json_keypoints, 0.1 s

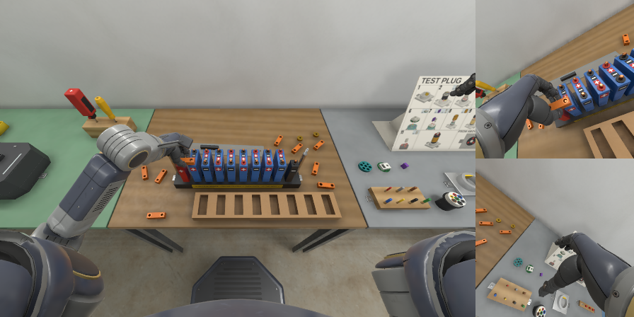R 450 -568 354, 0 -1 -100, 100 1 0, 96, tips 15 -12 123, 21 106 124, 4 106 125, -13 107 122, -28 104 102. L 434 170 162, 1 -16 -99, -100 -6 0, 16, tips 15 -29 124, 24 -60 126, 7 -61 125, -10 -43 56, -22 -42 51. Base. Head 0 54. Camera 105 -1 626, 58 0 -81, 0 -100 0
{"right": {"points": [450.1, -566.6, 474.1, 392.2, -568.0, 354.1, 508.2, -567.1, 354.2], "thumb": [15.0, -12.0, 123.1], "index": [21.1, 105.7, 124.2], "middle": [4.0, 106.3, 125.3], "ring": [-12.5, 106.7, 121.6], "little": [-28.1, 104.4, 102.2]}, "left": {"points": [433.1, 189.0, 280.8, 416.4, 169.0, 162.2, 452.4, 171.0, 162.3], "thumb": [14.8, -29.3, 124.3], "index": [23.8, -59.9, 125.6], "middle": [6.5, -60.9, 125.3], "ring": [-10.2, -42.8, 56.2], "little": [-21.8, -41.5, 51.4]}, "base": [0.0, 0.0, 0.000], "head": [-0.001, 0.949]}

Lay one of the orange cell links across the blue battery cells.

{"right": {"points": [450.3, -566.5, 474.1, 392.3, -568.0, 354.1, 508.3, -567.0, 354.1], "thumb": [14.9, -12.0, 123.1]}, "left": {"points": [432.9, 188.9, 280.7, 413.4, 168.7, 162.2, 455.0, 171.0, 162.3], "thumb": [14.8, -26.3, 124.3], "index": [23.8, -63.9, 125.6], "middle": [6.5, -64.9, 125.3], "ring": [-10.6, -42.4, 55.7], "little": [-21.1, -40.7, 52.1]}}
